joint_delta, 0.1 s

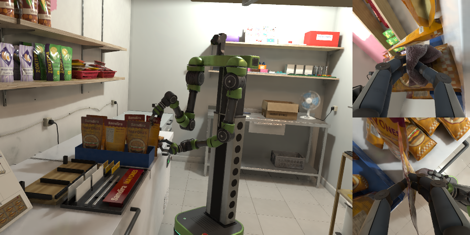R joints -23 5 133 -28 -98 170, 470 -176 1077, 7 -41 -91, -99 -17 0, 0, tips 0 -9 147, 12 1 144, -12 4 148. L joints -73 -1 73 -83 -59 72, 397 -194 917, 81 -49 33, 51 30 -80, 0, tips 0 11 145, 12 -7 147, -12 -5 147. Torso joints 680. Base. Camera 1457 1576 1477, -55 -82 -17, -83 55 6

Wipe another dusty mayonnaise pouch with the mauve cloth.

R498502503498497499500t500521490i500491496m500484492 L547494510494546482499t500479489i500520489m500518491 B500500500
